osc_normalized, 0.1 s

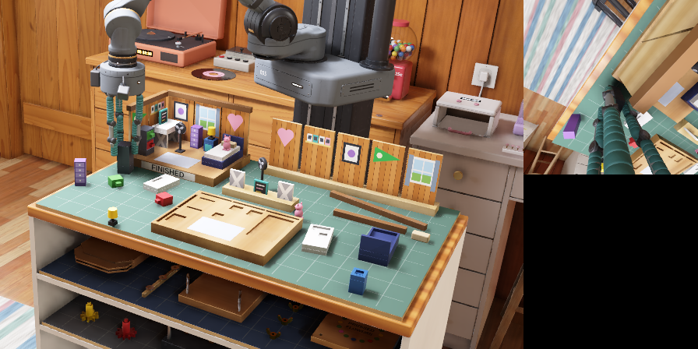R 562 -48 71, 0 0 -100, -97 -23 0, 39. Base. Camera 1374 1336 681, -62 -68 -38, -76 65 7

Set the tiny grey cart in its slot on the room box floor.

[0.000, 0.000, 0.019, 0.000, 0.000, 0.000, 0.48, 0.000, 0.000, 0.000]
